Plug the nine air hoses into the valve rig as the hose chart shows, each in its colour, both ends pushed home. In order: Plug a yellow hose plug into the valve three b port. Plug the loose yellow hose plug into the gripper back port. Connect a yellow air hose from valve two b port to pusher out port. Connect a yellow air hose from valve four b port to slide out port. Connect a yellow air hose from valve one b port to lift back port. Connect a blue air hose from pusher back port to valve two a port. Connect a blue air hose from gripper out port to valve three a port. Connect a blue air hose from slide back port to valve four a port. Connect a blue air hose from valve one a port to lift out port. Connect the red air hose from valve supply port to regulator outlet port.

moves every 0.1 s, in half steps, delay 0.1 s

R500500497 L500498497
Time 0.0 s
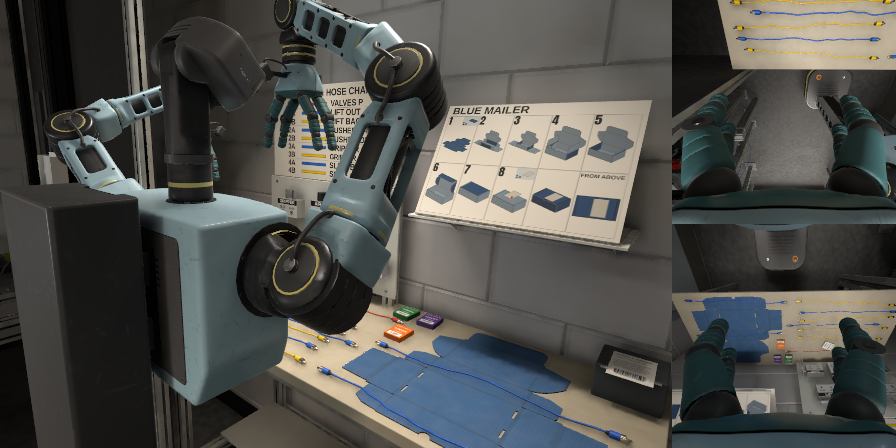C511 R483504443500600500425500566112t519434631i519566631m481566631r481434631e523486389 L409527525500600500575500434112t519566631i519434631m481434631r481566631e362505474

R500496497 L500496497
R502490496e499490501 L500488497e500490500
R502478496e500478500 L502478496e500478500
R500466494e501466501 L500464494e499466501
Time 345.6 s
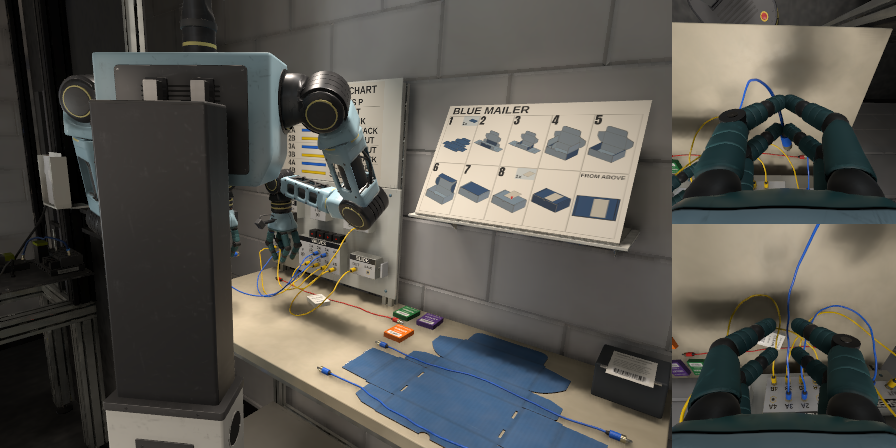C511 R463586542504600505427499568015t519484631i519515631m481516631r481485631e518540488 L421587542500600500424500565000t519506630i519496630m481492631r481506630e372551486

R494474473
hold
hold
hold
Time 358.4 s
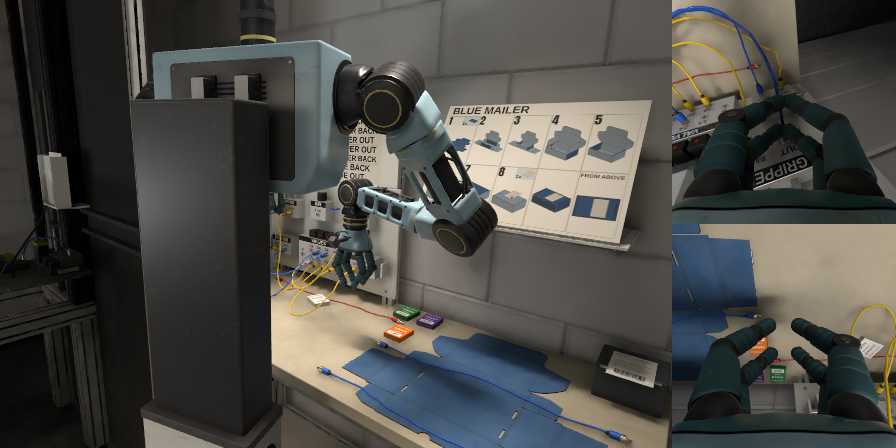C511 R514589496500600500424500565015t519484631i519515631m481516631r481485631e561540437 L447565608494595530439473575000t519508630i519494630m481493630r481505630e414525525

R513496488500508500500 L495484486r500512503e492512491
R527490477500516500500 L484472474r500512503e482516487
R539488468500524500500 L469472455r500504501
R546484462500528500500 L453484439r500499500
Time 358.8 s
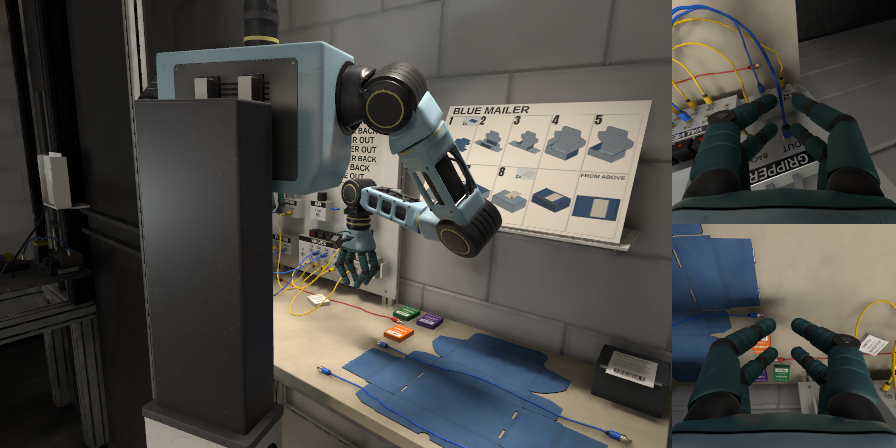C511 R516588495500600500427500569015t519484631i519515631m481516631r481485631e563540435 L446564606495595530440473575015t519516631i519485631m481485631r481516631e412527524

R551484457500530500500 L437508422496500498500
R555482456500532500500 L424534412492500500500
R558482456500534500500 L422572406483502500500
R561482456499536499500 L430600406477498499500
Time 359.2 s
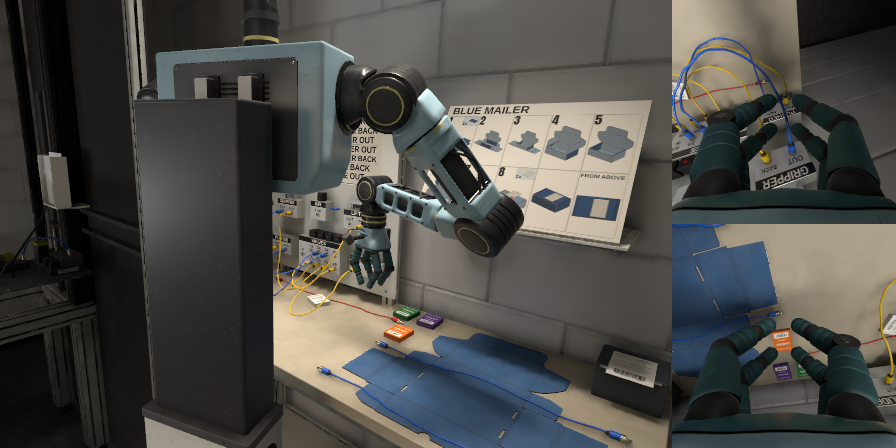C511 R525585488500600500441500580015t519484631i519515631m481516631r481485631e568536425 L436564594496595529440474575015t519516631i519484631m481485631r481516631e400534515

R561482456499536499500 L458606391473484498500e467542424
R562482455499536499500 L492590372475464497500
R563482456500536500500 L542550358480442497500
R565482455500534500500 L582512354486426497500
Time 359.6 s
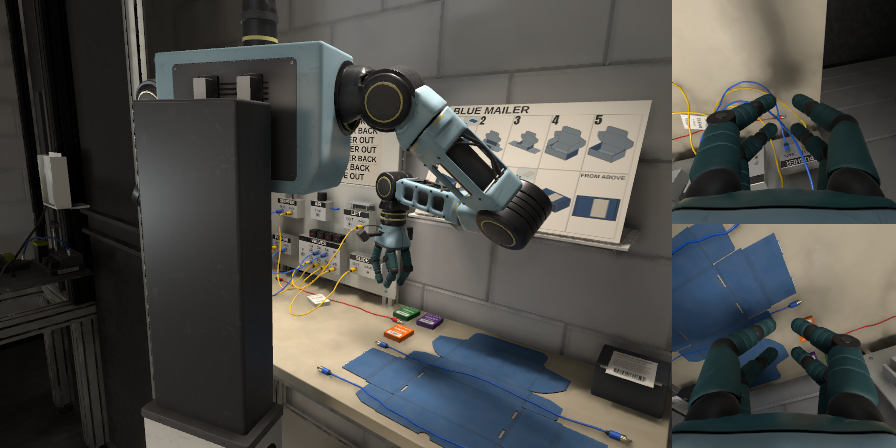C511 R536582481500600500460500592015t519484631i519515631m481516631r481485631e574529415 L428581575496599516433485573015t519516631i519484631m481485631r481516631e392542502

R559484458500532500500 L604486360490418496500e577546436
R555484462500530500500 L609476371493418496500e571532452
R550486466499528499500 L614470378494418494500e517500506
R546486467499528499500 L614470378496418496500e477474557
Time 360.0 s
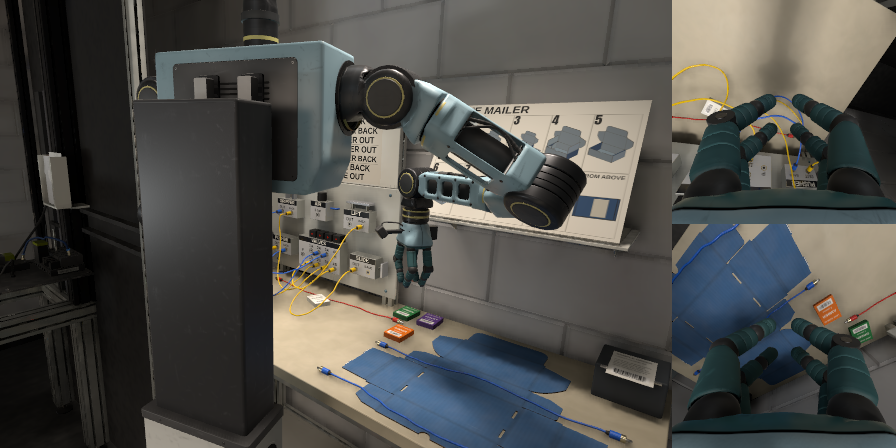C511 R547579474500600500480499598015t519484631i519515631m481516631r481485631e580518405 L443581550493600507407491535015t519516631i519484631m481485631r481515631e401550489

R540486470499526499500 L602476384496422496500e475464579
R537486473500522500500 L585480395494428494500e498468568
R527490479500516500500 L559486425494450494500e509480544
L531490460496474496500e508490523
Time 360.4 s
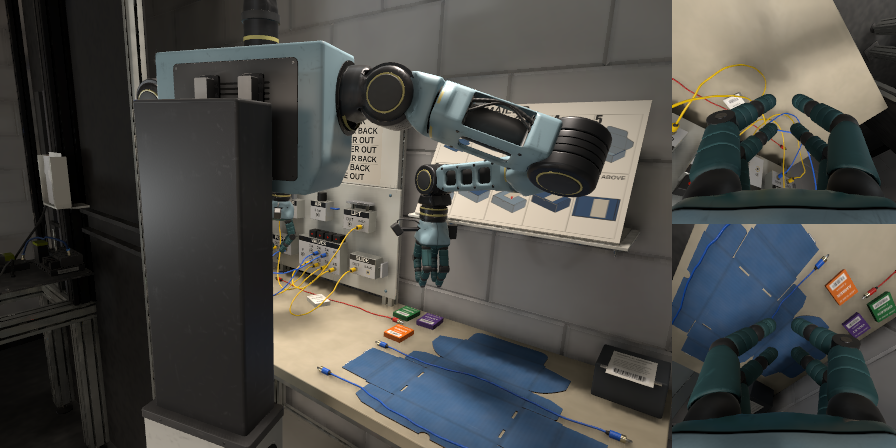C511 R555577468500600500496500600015t519484631i519515631m481516631r481485631e585504400 L463577530493600503401494489015t519516631i519484631m481485631r481515631e399545500

Le503496509
L500498497
hold
hold
